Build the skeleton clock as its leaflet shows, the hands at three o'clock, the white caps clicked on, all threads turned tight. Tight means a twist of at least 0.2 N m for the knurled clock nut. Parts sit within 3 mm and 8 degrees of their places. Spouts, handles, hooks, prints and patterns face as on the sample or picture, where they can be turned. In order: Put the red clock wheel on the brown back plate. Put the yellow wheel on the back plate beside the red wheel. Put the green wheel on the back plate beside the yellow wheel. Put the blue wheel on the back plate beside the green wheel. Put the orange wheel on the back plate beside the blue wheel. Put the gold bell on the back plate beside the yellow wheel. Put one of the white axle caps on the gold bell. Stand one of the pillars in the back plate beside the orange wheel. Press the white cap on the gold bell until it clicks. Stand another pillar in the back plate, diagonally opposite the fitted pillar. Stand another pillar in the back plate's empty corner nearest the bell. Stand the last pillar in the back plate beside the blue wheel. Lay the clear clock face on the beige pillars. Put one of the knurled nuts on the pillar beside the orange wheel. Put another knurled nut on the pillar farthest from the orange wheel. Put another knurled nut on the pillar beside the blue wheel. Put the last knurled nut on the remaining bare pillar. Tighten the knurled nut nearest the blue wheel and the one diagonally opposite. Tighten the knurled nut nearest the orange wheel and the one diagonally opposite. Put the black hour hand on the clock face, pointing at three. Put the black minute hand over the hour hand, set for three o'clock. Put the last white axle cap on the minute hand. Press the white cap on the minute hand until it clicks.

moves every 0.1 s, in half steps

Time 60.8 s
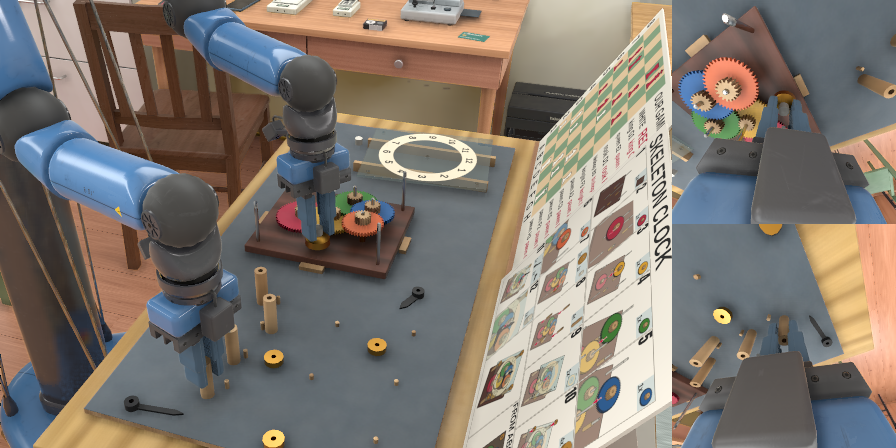C534 R463662405500600500439500420016e407607461 L495659475505600493416500446020e446597545

hold
L504484501
L504466501
L502476501
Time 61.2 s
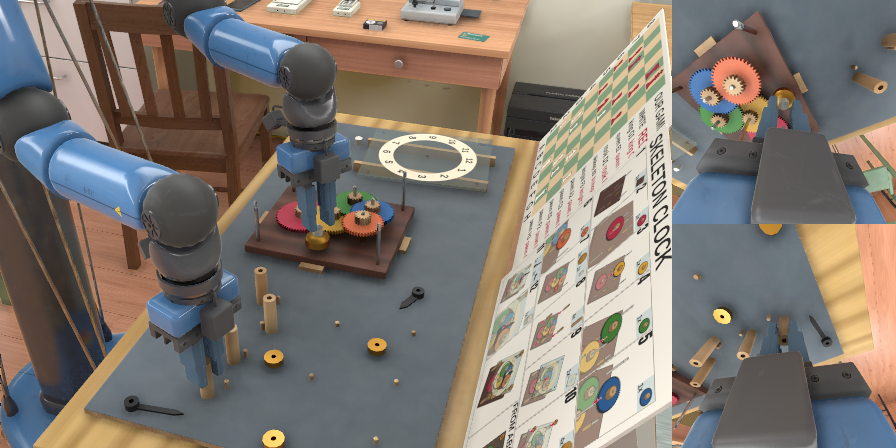C534 R463662405500600500439500420016e407607461 L495654475505600493416500446020e446597545

hold
hold
hold
L508504495499500502480
L513504488
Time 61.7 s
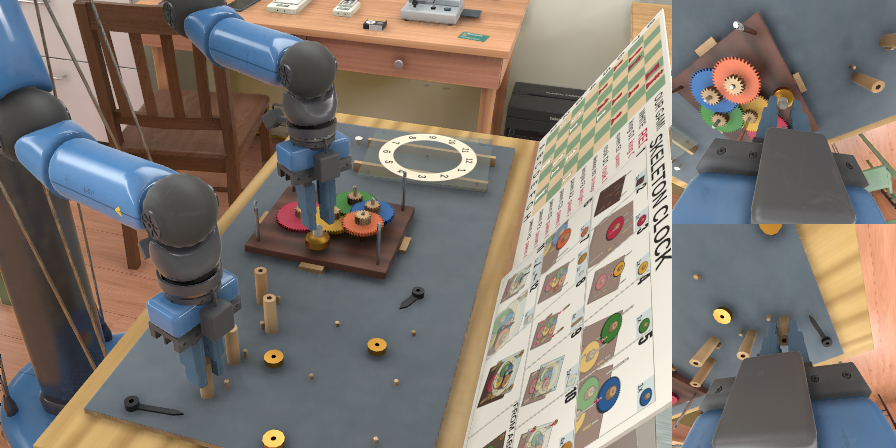C534 R463662405500600500439500420016e407607461 L495654475504600493416500446020e447597545

L510502489
hold
hold
hold
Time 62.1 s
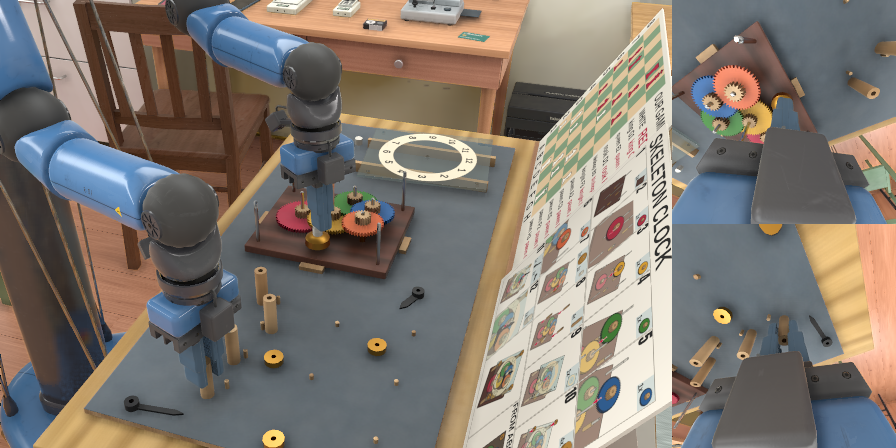C534 R463662405500600500439500420016e407607461 L496654473504600492416499446000e448595543

hold
hold
L504514501
L502524501
L502524501
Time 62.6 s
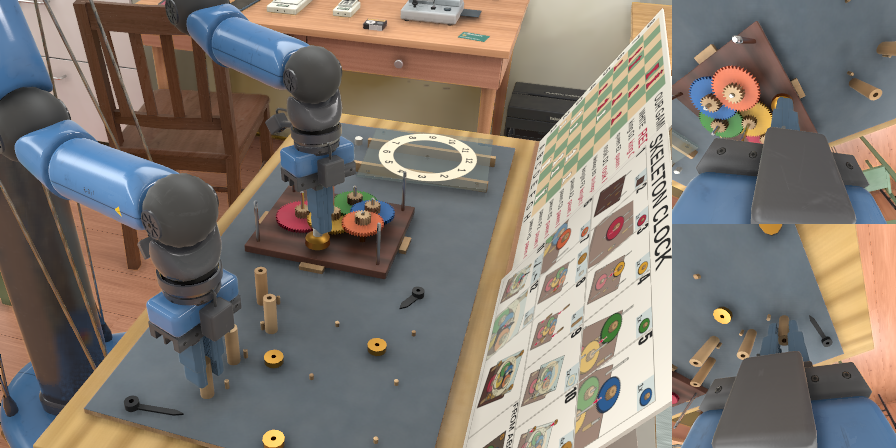C534 R463662405500600500439500420016e407606461 L496655473504600492416499446000e448595543

L501532503
L503534503502500501500
hold
hold
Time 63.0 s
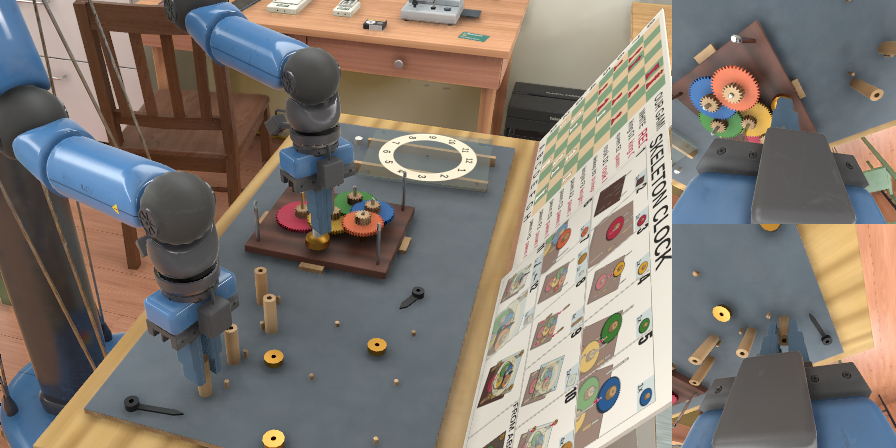C534 R463662405501600500439500420016e407606461 L496656473505600493416500446000e449594542

hold
L501510503
L501492503
L504488501
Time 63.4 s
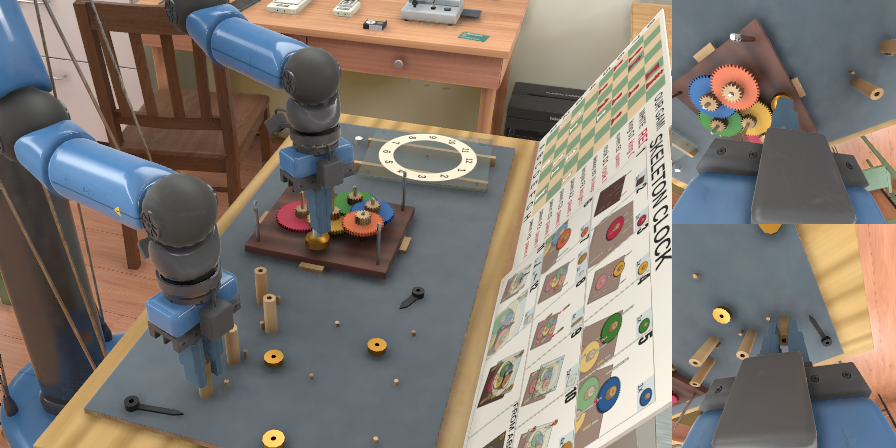C534 R463662405500600500439500420015e407607461 L496655473504600494416500446000e448595543

hold
hold
hold
R504484501498496499500 L504482501498488499500
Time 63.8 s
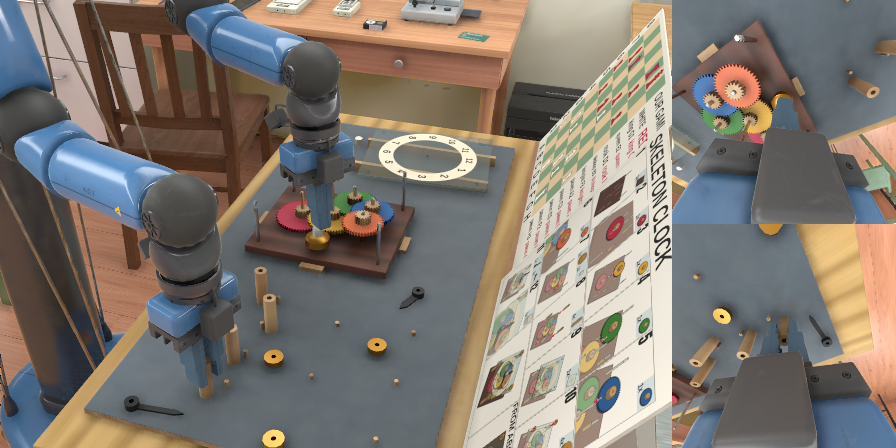C534 R463662405500600500439500420015e407607461 L496654473504600493416500446000e448595543

R506462502495492496500 L505460504498476499500
R514440509494488494500 L511442521500472500500
R522426521492486493500 L520436545500472500500
R540432542494486494500 L529456572499470497500
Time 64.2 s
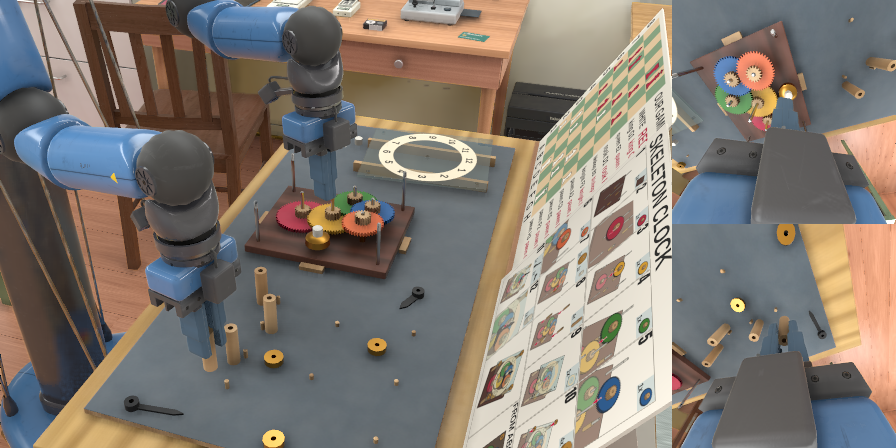C534 R466649407505600495446499416015e406607463 L498641478507600493428500430000e448597546

R556448563496486492500 L539484593499470497500
R566464571498486493500 L544508603498470499500
R571478575498486495500 L545520604498470499500
R572486577499486496500 L545526599498470499500
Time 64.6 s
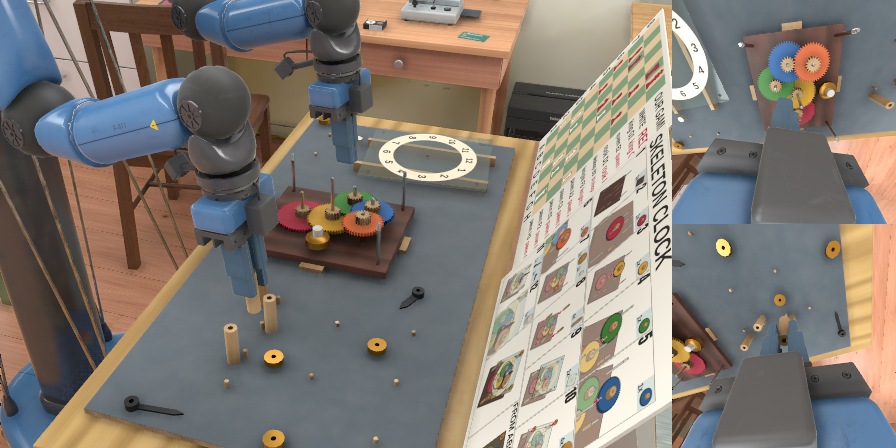C534 R479640422511599493456499410015e410607467 L507640499510599493447500415000e446602557

R569490578501486498500 L543526599498470499500
R568494578503486499500 L540528600499470497500
R568494578502486501500 L540528600499470497500
R569492580503484503500 L541526598498470499500
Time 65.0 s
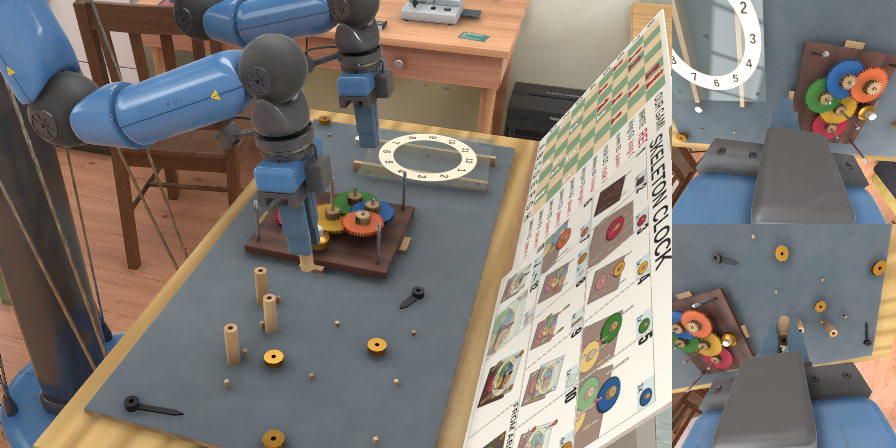C534 R494637439512599495466500406015e418604470 L516645521512599494468498405000e445606568

R569492578503486503500 L541526598496470499500
R568492578504486506500 L543528599497470497500
R566494577504486508500 L540528595499470497500
R561496571503486510500 L535522581496470499500
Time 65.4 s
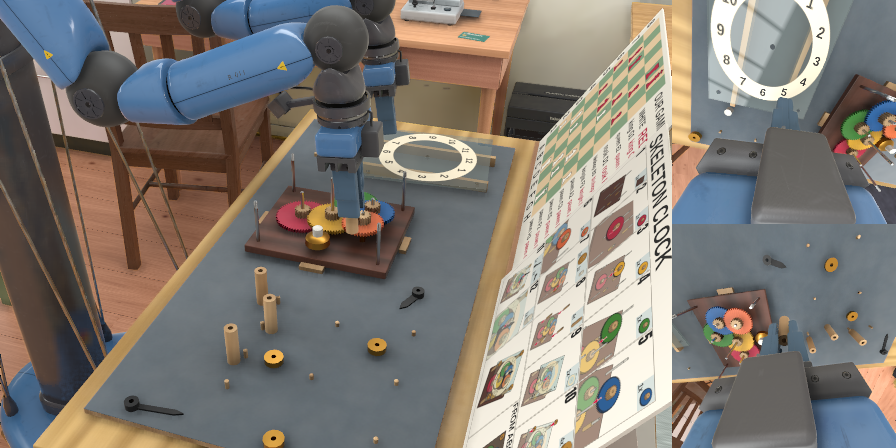C534 R509635456508600499477501403015e431598473 L525651542515599495491496401000e444607575

R553502564501486509500 L526516558496472499500
R536512543501488509500 L514510531499484497500
R517522519501490509500 L507506511
R507520505
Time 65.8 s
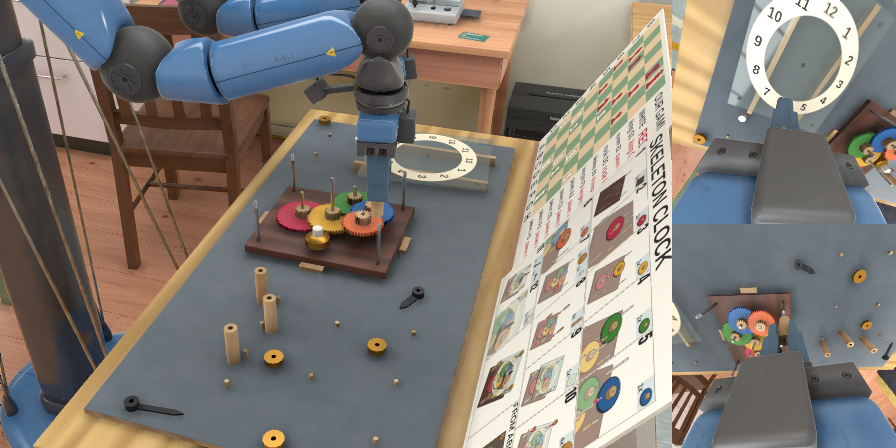C534 R516637466500600500486500401015e440592476 L528652551517598495504494400000e444607577

R504514499
R504510499
R504506501500498500500
hold
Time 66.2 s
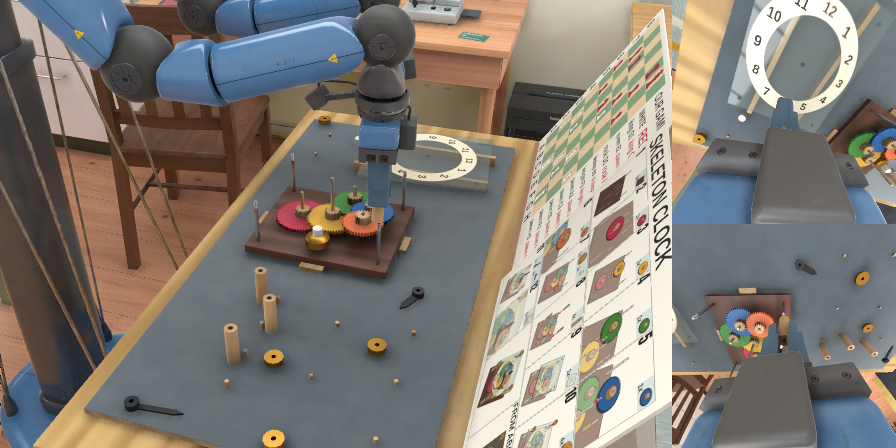C534 R516638465500600500487500401015e440592476 L528652550517598495503494400000e444607577

hold
hold
hold
L503506499
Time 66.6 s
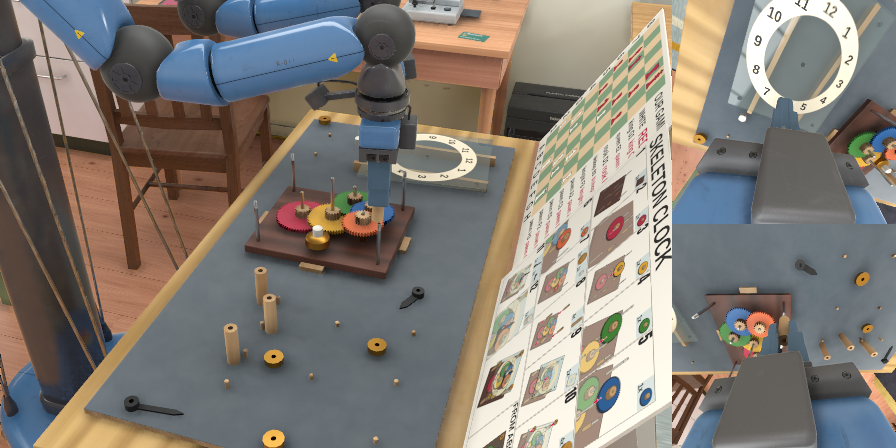C534 R517638465500600500487500401015e440592476 L528652550517598495503494400000e444607577

R504506499
hold
hold
hold
R504510501499500497500
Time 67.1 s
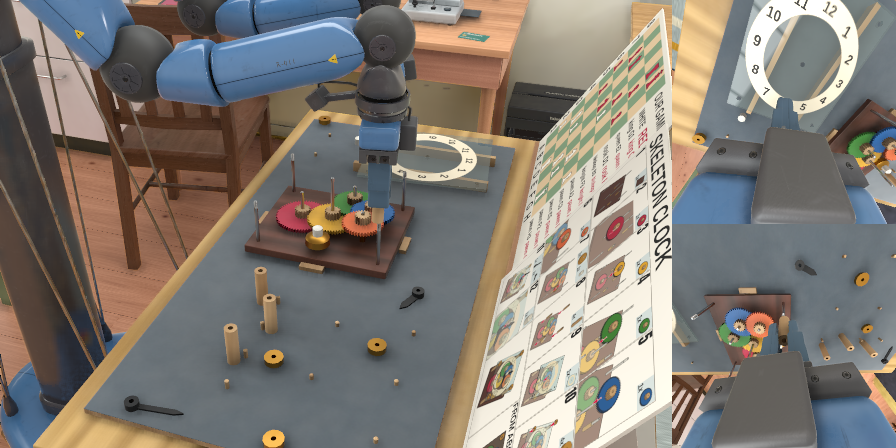C534 R517638465501600500487500401015e440592476 L528652550517598495503494400000e444607577

R502516501500500494500
R501520503501500492500
R501522503500502494500
R501526503
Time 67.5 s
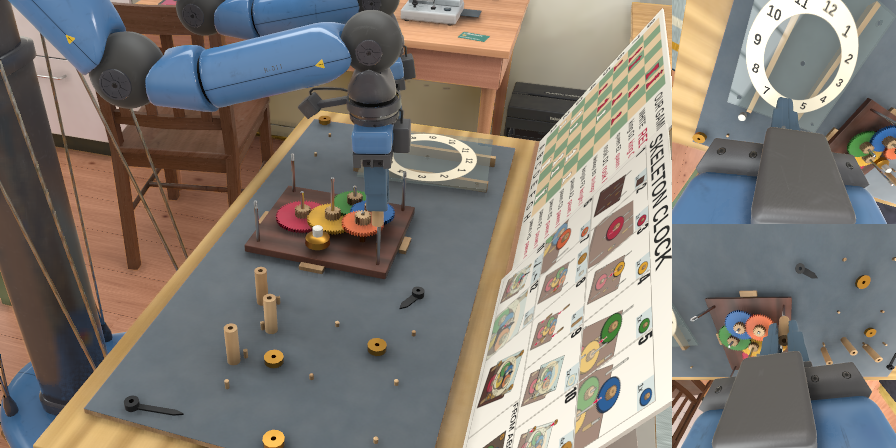C534 R516640465507600500487501401015e437594476 L527652550517598495503494400000e444607577

R504530501499500502500
R506532502500498511500
R508534501501500515500
R506534500502500511500
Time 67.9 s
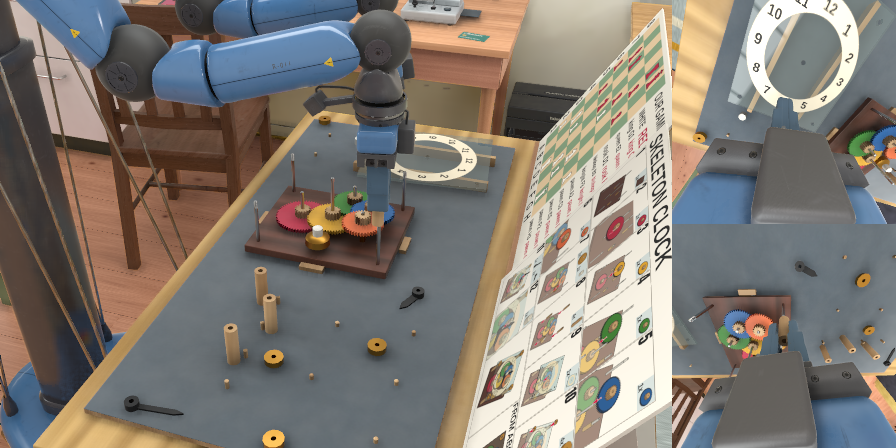C534 R517640465501600500487500401015e440592476 L527652550517598495503494400000e444607577

hold
hold
R503516499506500500500
R503502499511500498500
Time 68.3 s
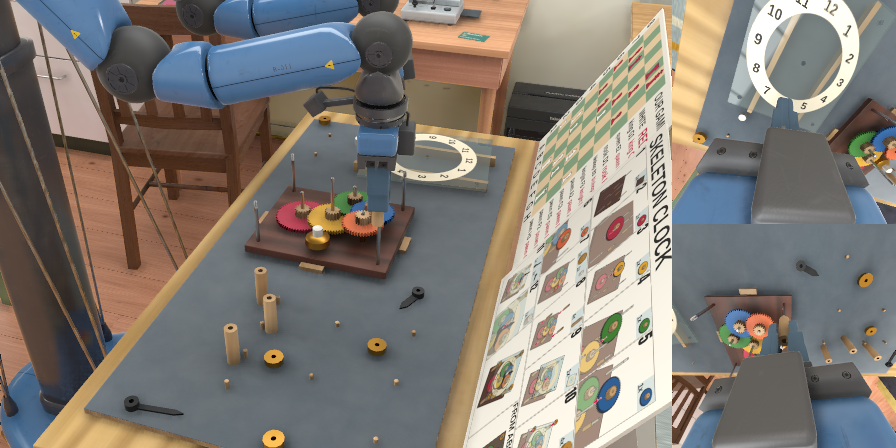C534 R516640465502600503487504401015e440592475 L528652550517598495503494400000e444607577

R503500499
R502502501503500499500
R501504503 L501502503
R501506503498500499500
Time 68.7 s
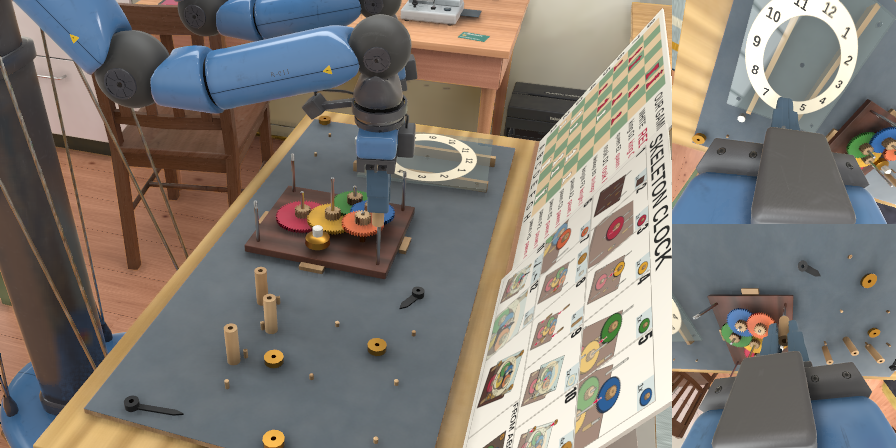C534 R516640465503600506487506401015e439593475 L528652550517598495503494400000e444607577

R505508504492500504500
R507510505489500507500
hold
R506512502
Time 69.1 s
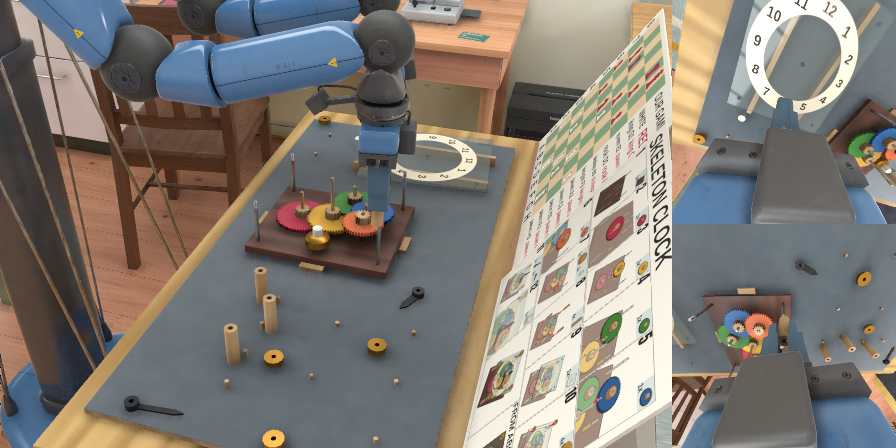C534 R516640465500600500487500401015e440592476 L528652550517598495503494400000e444607577

hold
hold
R506508502500494500500
R508506503500492500500
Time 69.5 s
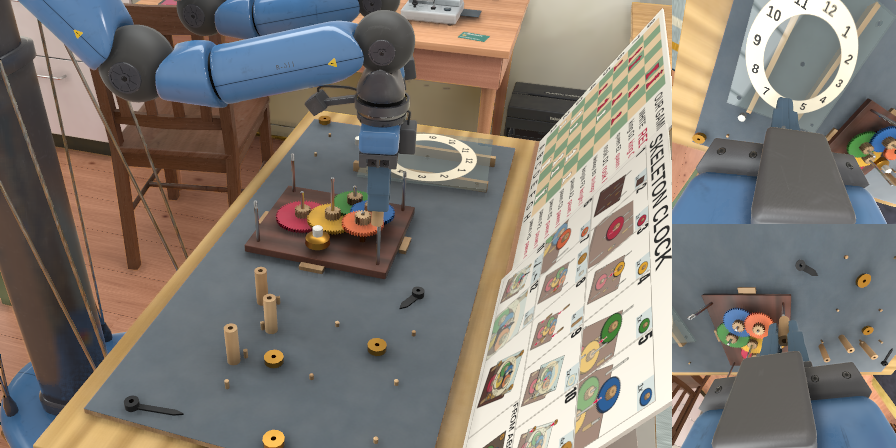C534 R517640465500600500490500401015e440592476 L528652550517598495503494400000e444607577

R507506505500504500500
R503506503500516500500
R500504500500502500500
R500504500502486501500
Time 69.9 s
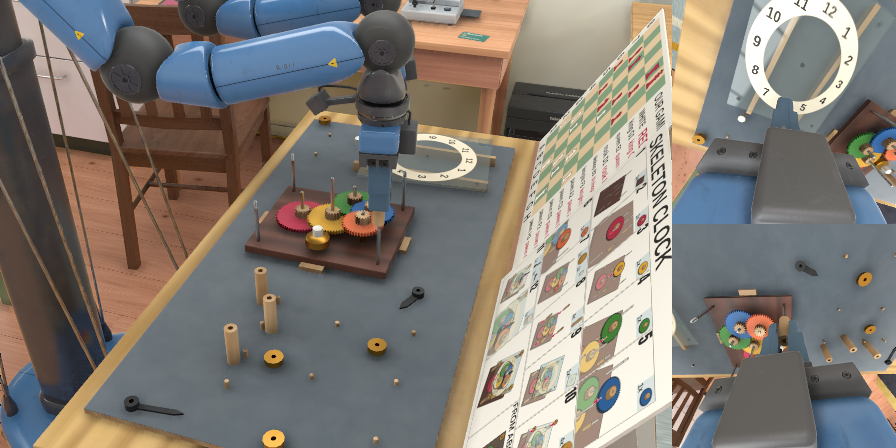C534 R517640465501600500488500401015e440592476 L528652550517598495503494400000e444607577

R503504499501498503500
R503506499499514502500
R504506499499502502500
R506506500499486502500
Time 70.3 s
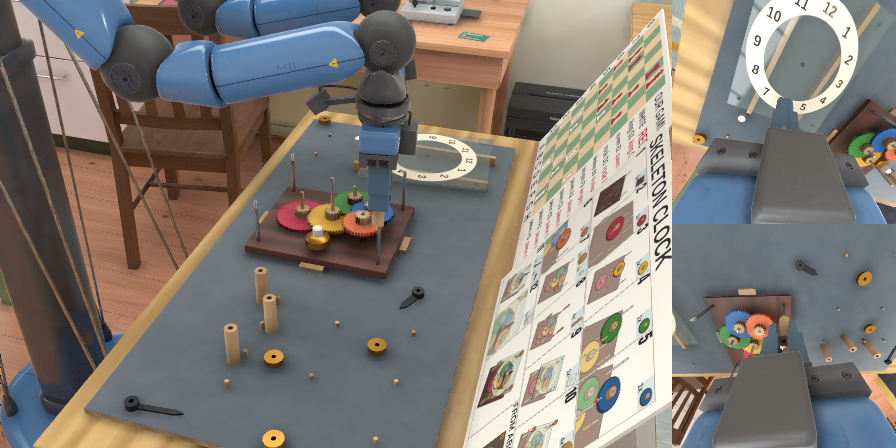C534 R517640465500600501488501401015e440592476 L528652550517598495503494400000e444607577

R506506502500498500500
R505506504500514500500
R503508503500508500500
R504512501500496500500
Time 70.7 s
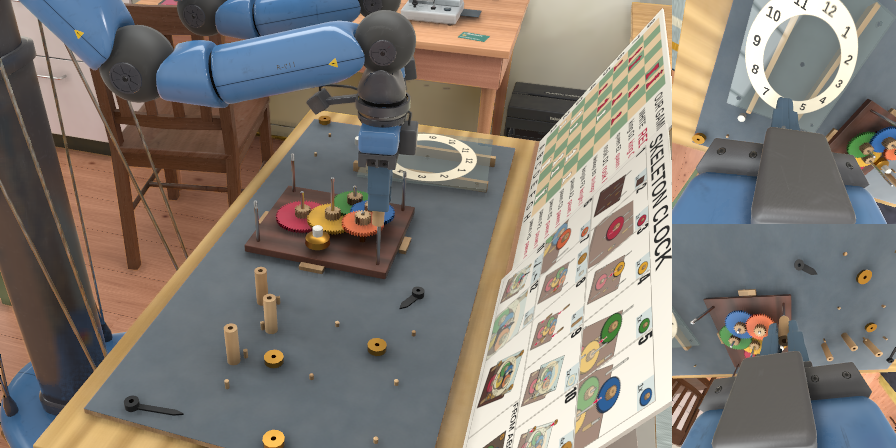C534 R517640465500600500485500401015e440592476 L528652550517598495503494400000e444607577

R504512501500494500500
hold
hold
R503506503494500500500
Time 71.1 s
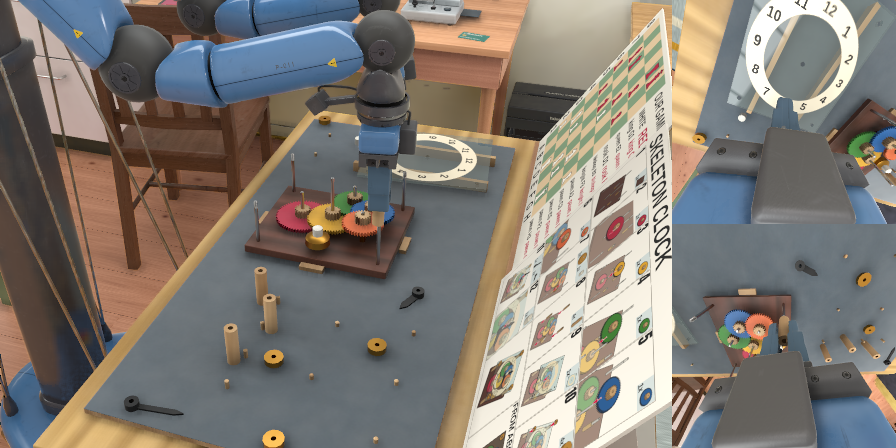C534 R517640465501600500487500401015e440592476 L528652550517598495503494400000e444607577

R502500505490500498500
R502500505492500499500
R505502504
R503506503
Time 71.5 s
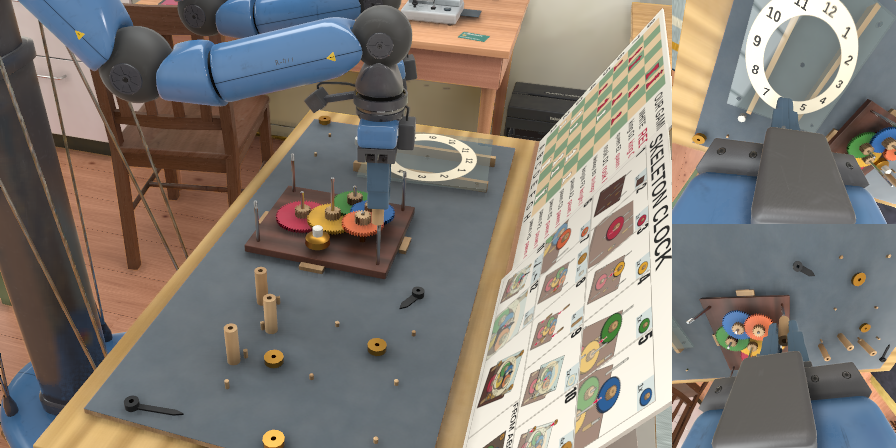C534 R517640466501600495487495401015e439593478 L528652550517598495503494400000e444607577

R504508501
R505510498506500502500
R508510496512500502500
hold
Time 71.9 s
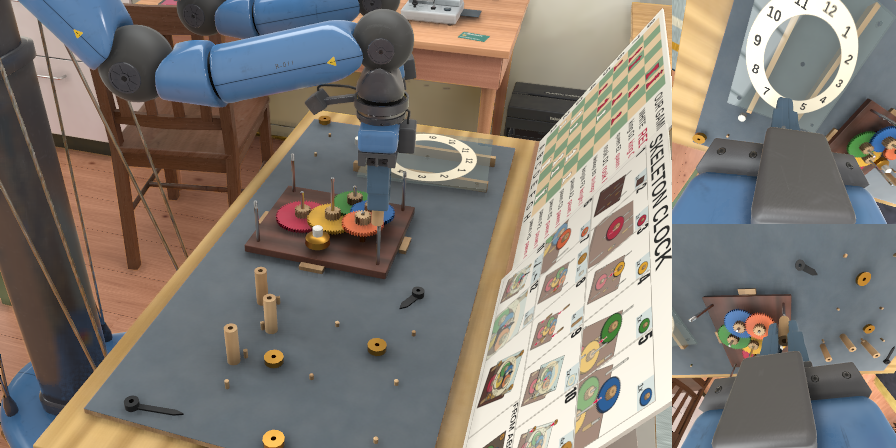C534 R516640466501600500487500401015e440592476 L528652550517598495503494400000e444607577

R505512498502500501500
R504512499
hold
R504510499499498502500
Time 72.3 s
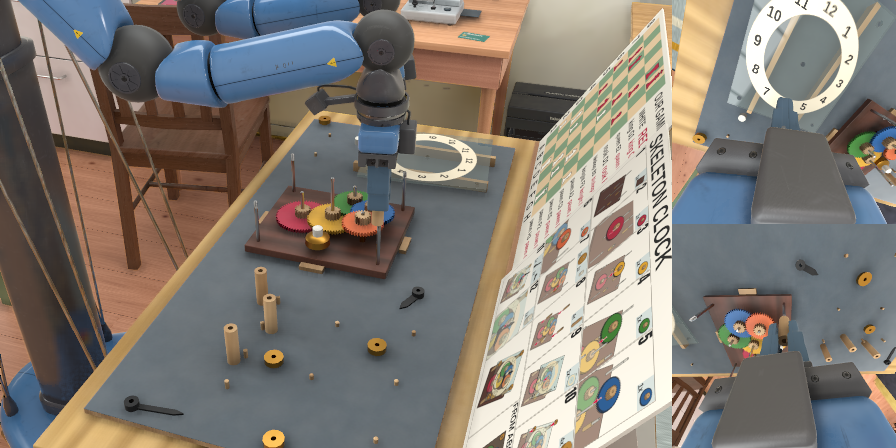C534 R517640466501600500487500401015e440592476 L528652550517598495503494400000e444607577

R504508501499494502500
R502506501500492500500
R502506501500504500500
R503506499502516501500
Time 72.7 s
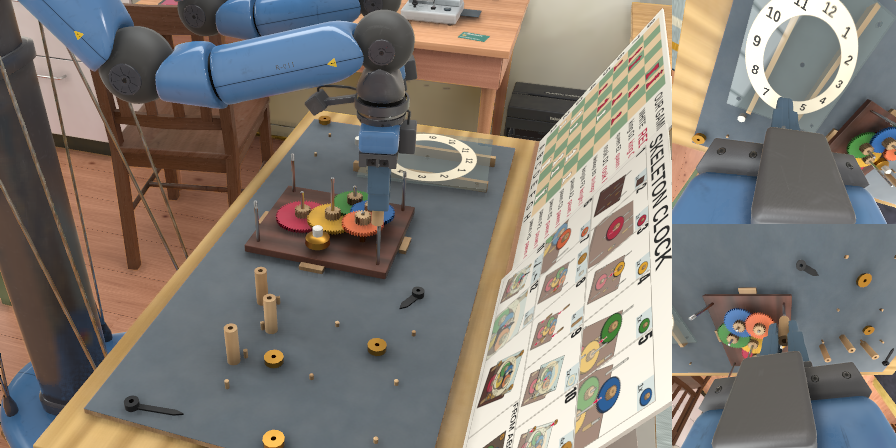C534 R516640465500600500486500401015e440592476 L528652550517598495503494400000e444607577

R503506497499502502500
R505506498499488502500
R508506501500498500500
R510506502500512500500
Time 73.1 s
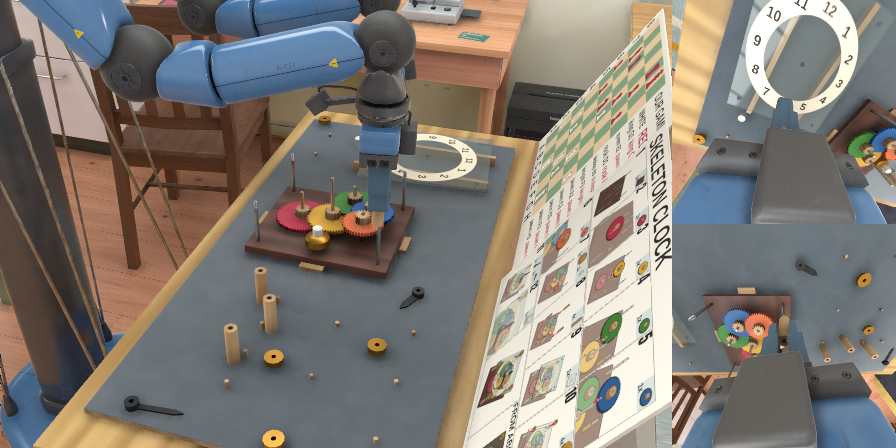C534 R517640465500600500486500401015e441592476 L528652550517598495503494400000e444607577

R507506505500502500500
R504506506500488500500
R502504505500498500500
R499504502500514500500
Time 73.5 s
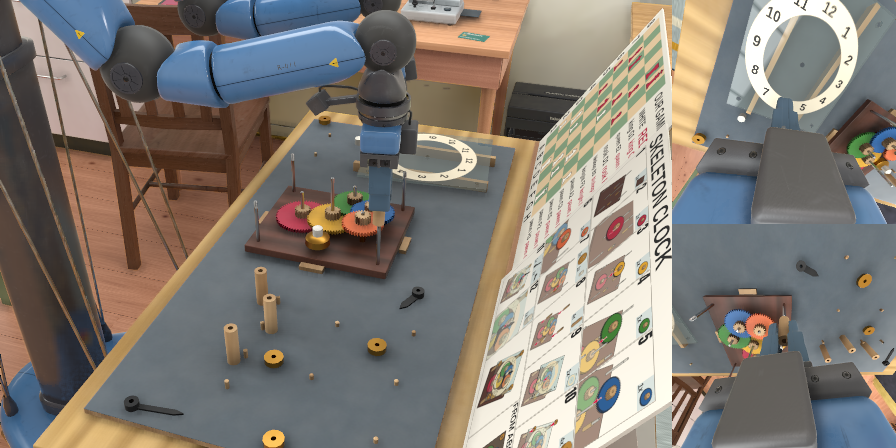C534 R517640466501600500486500401015e440592476 L528652550517598495503494400000e444607577

R500508500500508500500
R503510499501496503500
R503512499501494503500
hold
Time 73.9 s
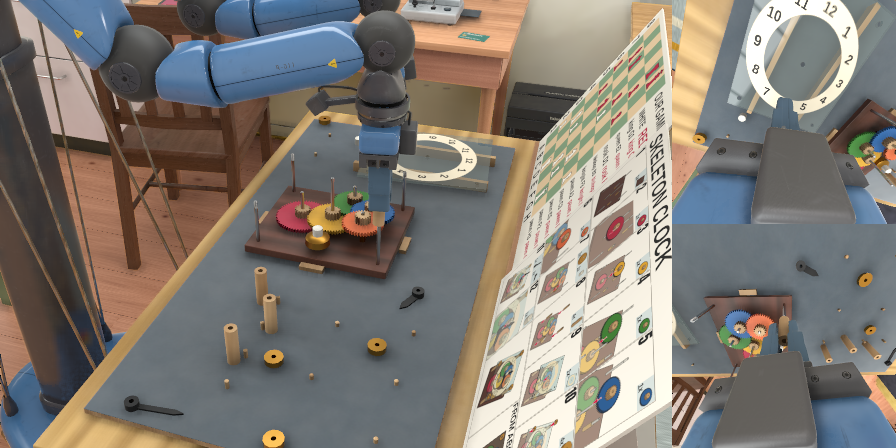C534 R517640465501600501487501401015e440592476 L528652550517598495503494400000e444607577

hold
R501504498504500499500
R501496498510500497500
R501496498507500498500
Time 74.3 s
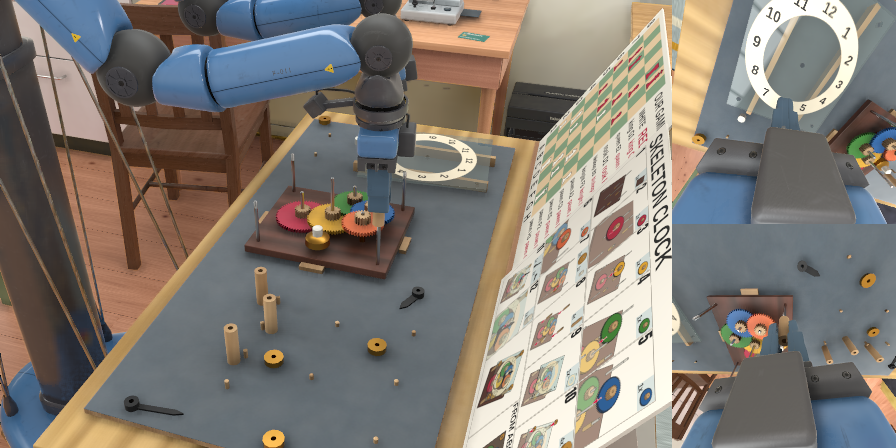C534 R517640465502600505487505401015e439593475 L528653550517598495503494400000e444607577

R502502501
R504506501
R506510502
R508510503495500502500
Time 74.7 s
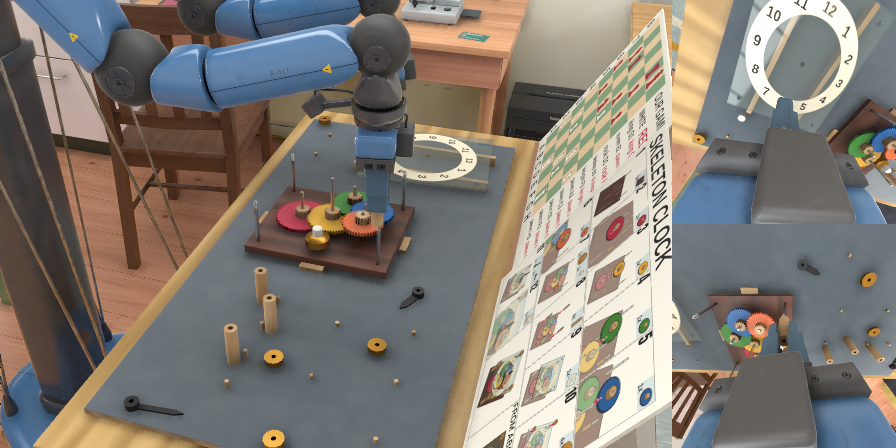C534 R516640465502600505487505401015e439593475 L528652550517598495503494400000e444607577

R507510505490500505500
R507512505492500504500
hold
hold
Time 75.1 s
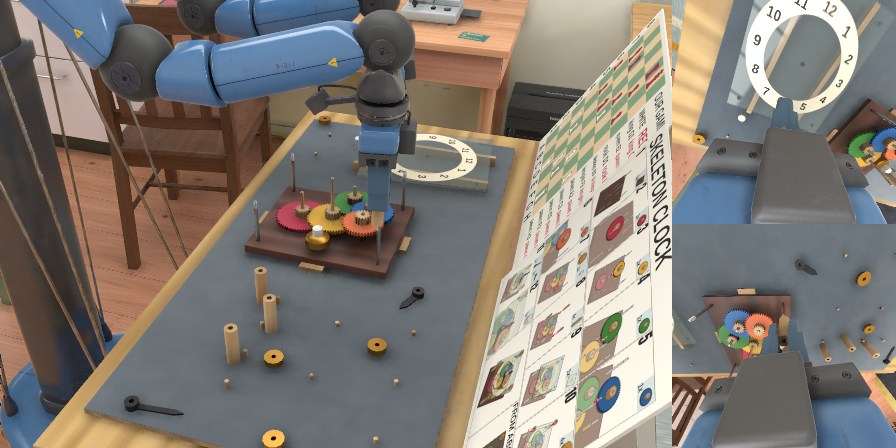C534 R516640465500600500487500401015e440592476 L528652550517598495503494400000e444607577

R504508499500494500500
R503506497500490500500
R505506498500504500500
R508506501500516500500
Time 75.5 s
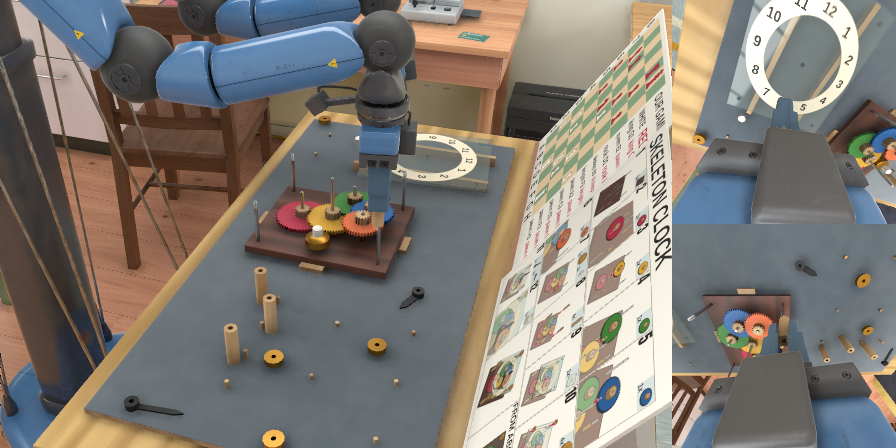C534 R517640465500600500486500401015e440592476 L528652550517598495503494400000e444607577

R509506503500502500500
R507506505500486500500
R504504506500498500500
R500502506500514500500
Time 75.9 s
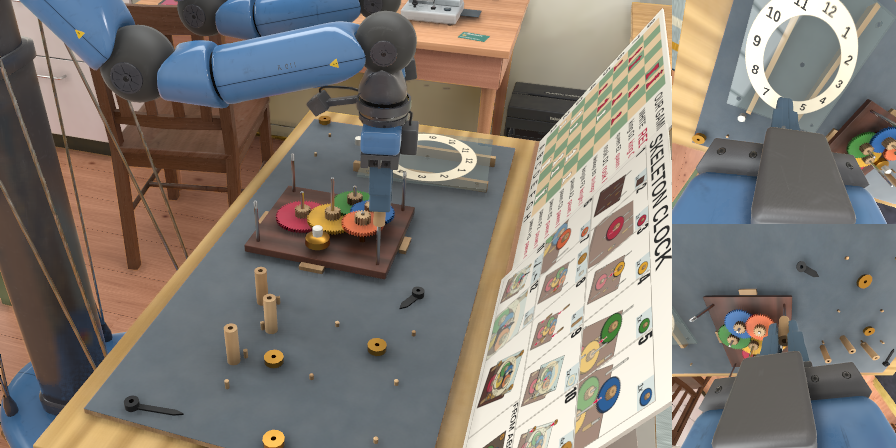C534 R517640466501600500486500401015e441592476 L528652550517598495503494400000e444607577

R499502504499502502500
R497504501501486503500
R499506497502498501500
R502506494500514500500
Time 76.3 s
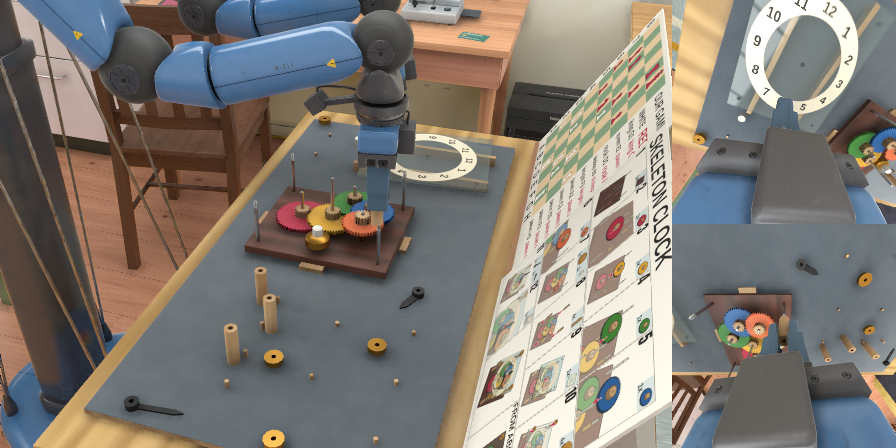C534 R516640465501600501486501401015e440593476 L528652550517598495503494400000e444607577

R505508498499508502500
R508512503499496502500
R508512503500494500500
R508512503
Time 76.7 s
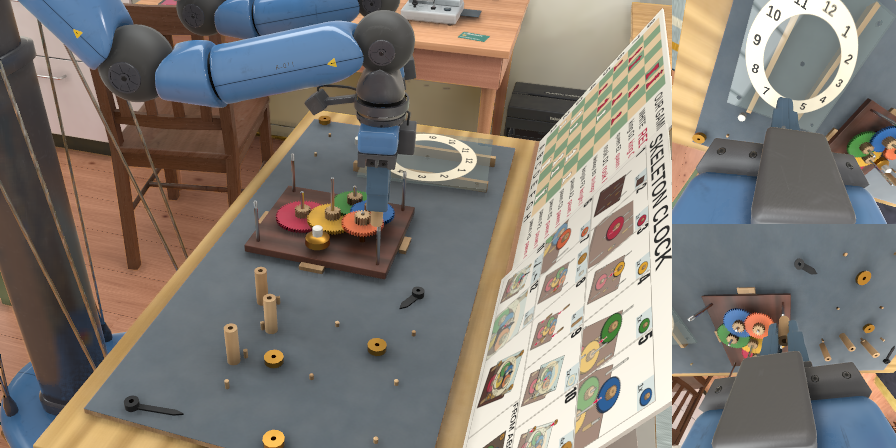C534 R516640465500600500487500401015e440592476 L528652550517598495503494400000e444607577

hold
hold
R507506505494500498500
R506500506489500496500
hold
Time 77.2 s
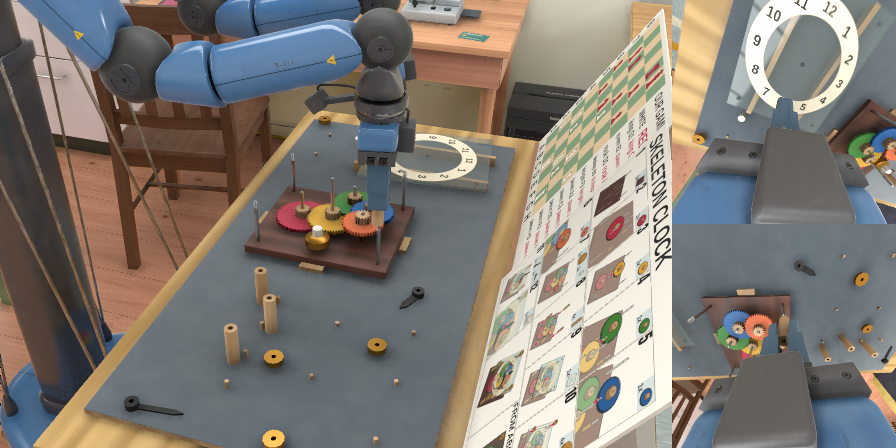C534 R517640466501600496487496401015e439593477 L528653550517598495503494400000e444607577

hold
R504506501
R504510501
R504510499506500502500
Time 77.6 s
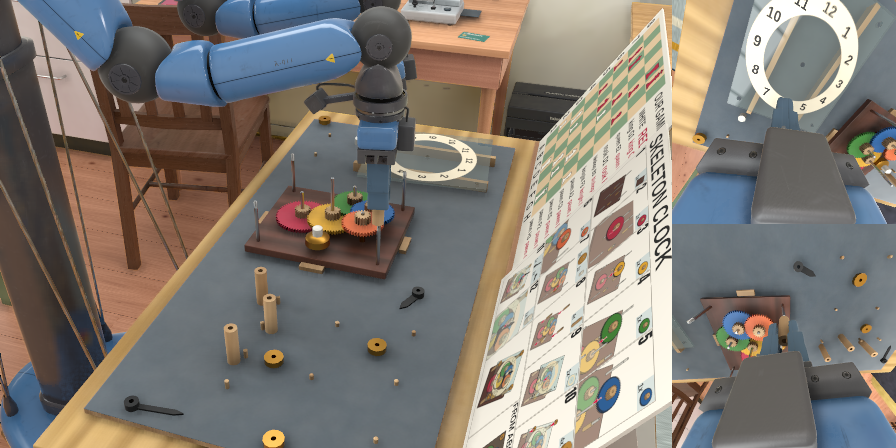C534 R517640466502600495487496401015e439593478 L528652550517598495503494400000e444607577

R505510498509500503500
R505510498508500503500
hold
hold
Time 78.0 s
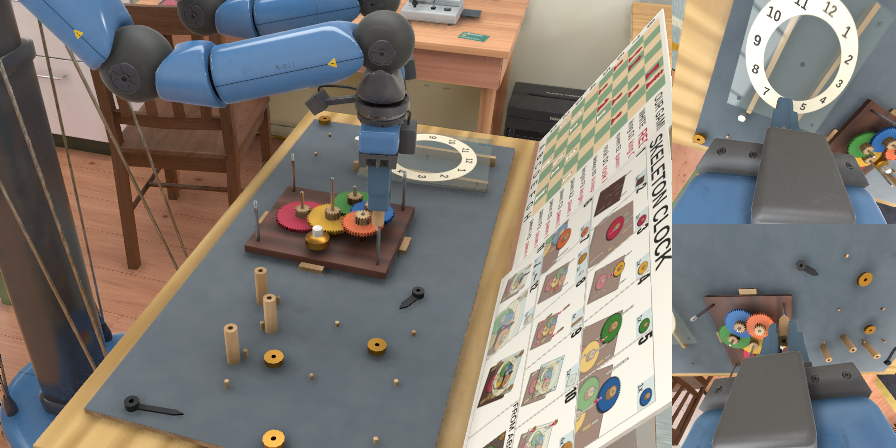C534 R517640465501600501487501401015e440592476 L528652550517598495503494400000e444607577

R504504499
R504498499
R504496499498500499500
R504500499499500496500
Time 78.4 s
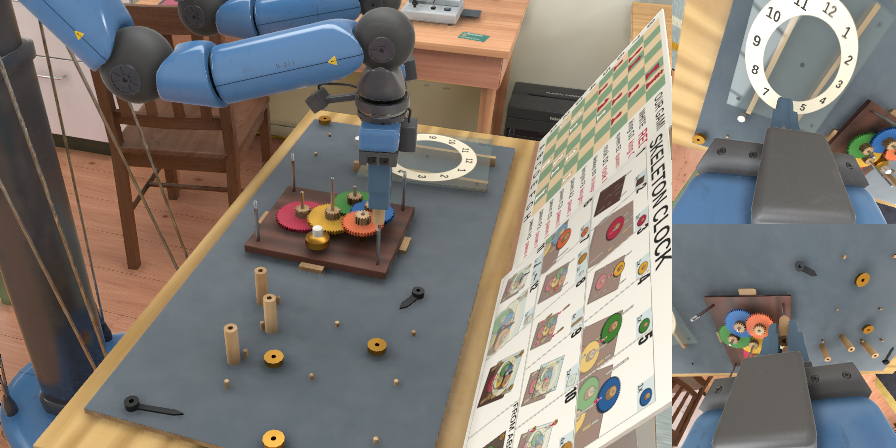C534 R517639465501600500487500401015e440592476 L528653550517598495503494400000e444607577

R504502501
hold
hold
hold
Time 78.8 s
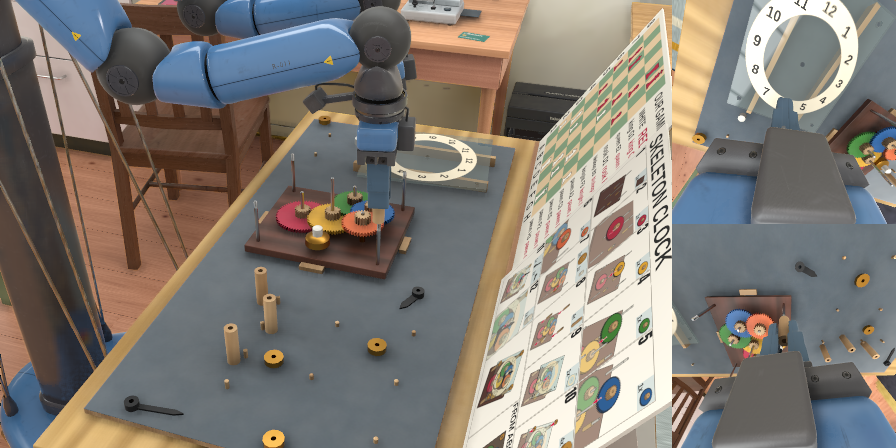C534 R517639465503600500487501401015e439593476 L528652550517598495503494400000e444607577

hold
hold
R504510501499500497500
R501516503498500493500
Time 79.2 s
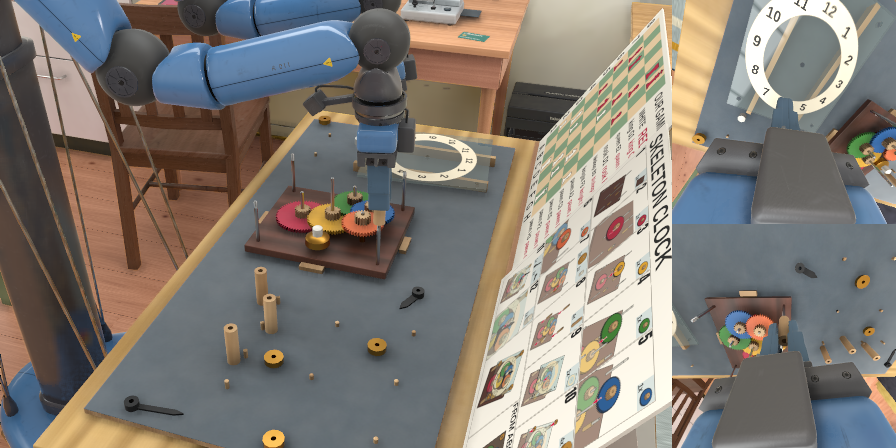C534 R517640465504600500487500401015e439593476 L528652550517598495503494400000e444607577

R501520503499500491500
R502520501498500493500
R502518501
R504514501
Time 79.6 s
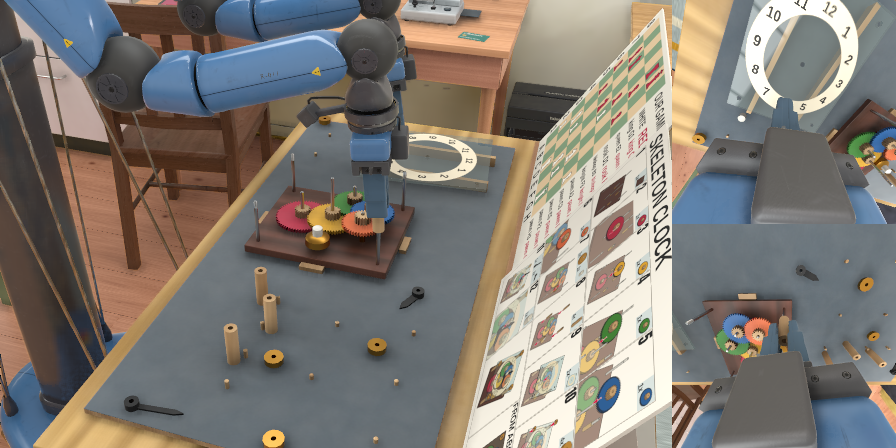C534 R516643465509600499487500401015e435596477 L528652550517598495503494400000e444607577

R506512500500500506500
R508510501502500513500
hold
hold
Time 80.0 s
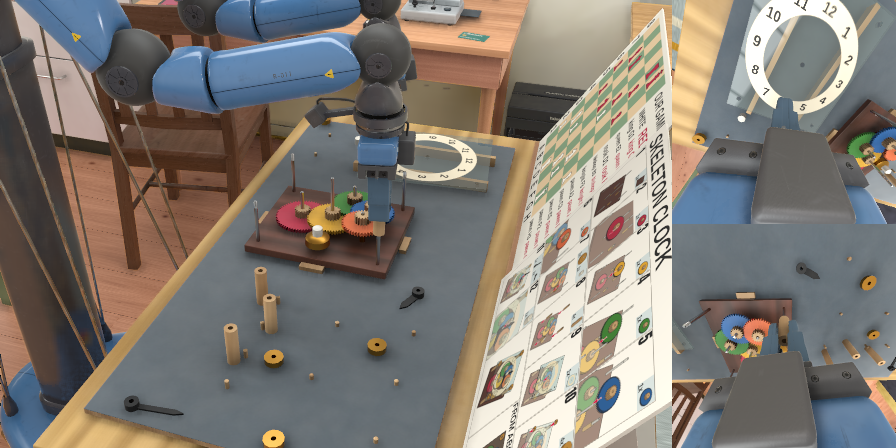C534 R517644465503600500487500401015e439593476 L528652550517598495503494400000e444607577

hold
hold
hold
R504524501
